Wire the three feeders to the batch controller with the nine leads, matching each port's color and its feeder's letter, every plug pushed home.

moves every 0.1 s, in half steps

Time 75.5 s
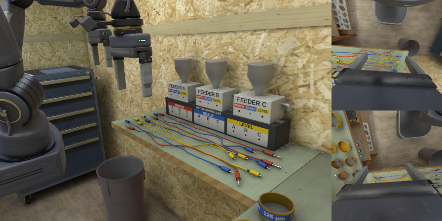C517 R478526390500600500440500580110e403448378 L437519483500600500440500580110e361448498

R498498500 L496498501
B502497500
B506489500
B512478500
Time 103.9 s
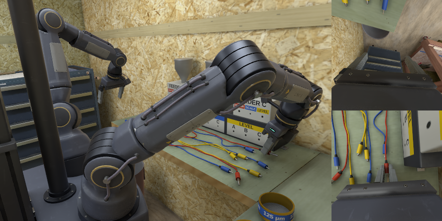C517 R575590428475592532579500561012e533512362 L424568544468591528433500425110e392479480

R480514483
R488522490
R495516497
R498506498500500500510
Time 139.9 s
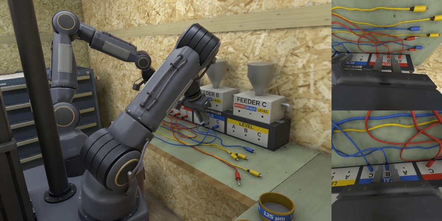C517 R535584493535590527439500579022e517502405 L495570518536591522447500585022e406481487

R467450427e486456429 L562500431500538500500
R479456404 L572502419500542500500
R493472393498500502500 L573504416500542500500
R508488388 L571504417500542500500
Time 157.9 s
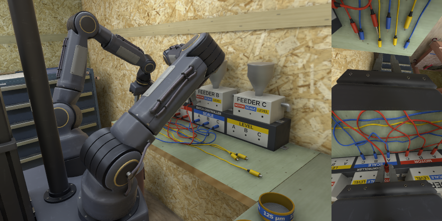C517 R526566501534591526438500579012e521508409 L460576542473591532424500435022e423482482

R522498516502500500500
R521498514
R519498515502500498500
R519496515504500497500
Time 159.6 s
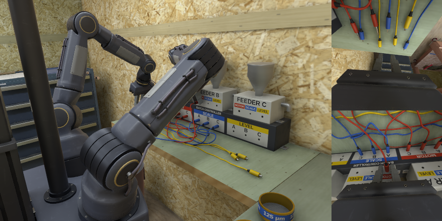C517 R531566505534590526438500579022e521510411 L460576542473591532424500435022e423482482

R479472478500502500500
R477468454500510502500
R482476430501522506500e502472451
R490486416502532510500
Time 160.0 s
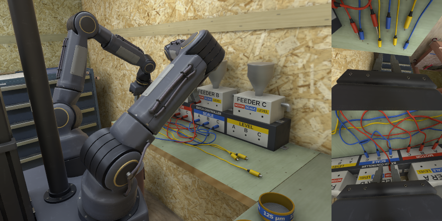C517 R527561496534591524444499583022e521505405 L459576542473591532424500435022e423482482

R495494413502538512500
R503500414501540514500
R510502415501540514500
R518506415500540512500e502484440
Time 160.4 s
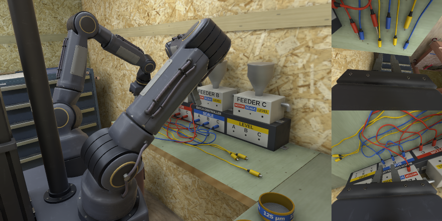C517 R527560479531593517469493595022e520499392 L460576542473591532424500435022e423482482

R524510418500540512500
R534516424501540514500
R539516429501540514500
R541518431500538512500
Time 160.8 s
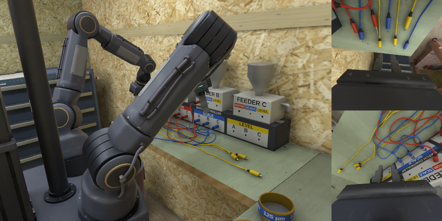C517 R534563464526596509498491600022e520497380 L460576542473591532424500435022e423482482

R543518430500540512500e501500455
R544518432502540512500e504502456
R544518432502540512500
R544518432500538512500
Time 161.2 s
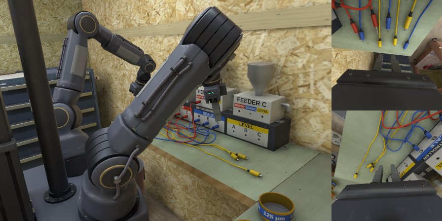C517 R543567450520598504527491596022e520496371 L460576542473591532424500435022e423482482

R544518432500540512500
R544518434500540512500
R542520435502540512500
R542524435502538512500e504510469
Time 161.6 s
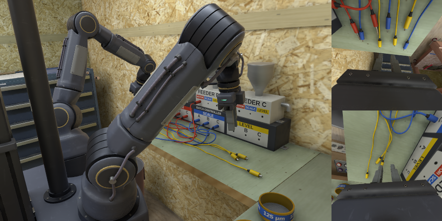C517 R552571436511599500553494584022e519496364 L460576542473591532424500435022e423482482

R540528435502540512500e509514472
R536542444500540512500
R528552456500538512500
R515554475502528508500
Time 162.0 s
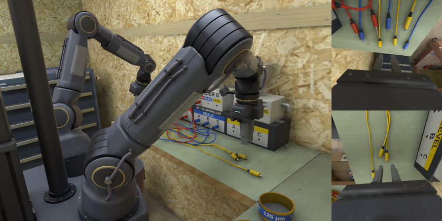C517 R559580425502600499575499566022e521499359 L460576542473591532424500435022e423482482

R506546487501518504500
R499528496
hold
R498498500500500500500
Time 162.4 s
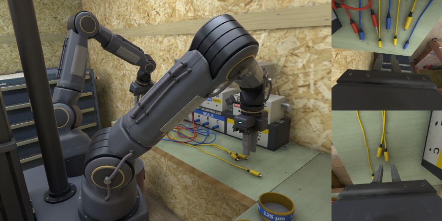C517 R560586423500600500580500560022e523501359 L460576542473591532424500435022e423482482

hold
R498500500500500500491
R498504502
R498508502
R498512502500498500500
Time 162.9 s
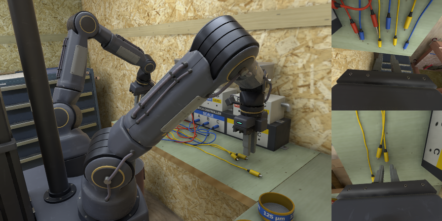C517 R561587423500600500580500560013e523502360 L460576542473591532424500435022e423482482

R498514502
R500512502500496500500
R500512502
R500512500502498500500
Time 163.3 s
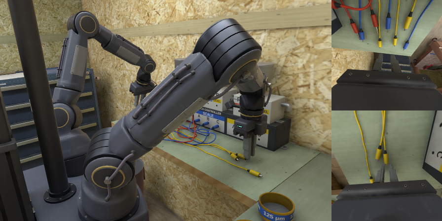C517 R561590424500600499579500562013e525503360 L460576542473591532424500435022e423482482

R498514498
R498514498
R498516500
R498512500
